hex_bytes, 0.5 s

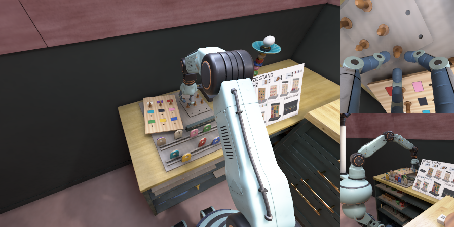R 108 621 646, 7 99 7, -64 10 -76, 28, tips 0 -22 147, 19 11 147, -19 11 146. Base. Camera 697, 0 75 66, 100 0 0

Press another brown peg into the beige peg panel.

7FE8088D6800800800CE0800800800800800800800800800800800800
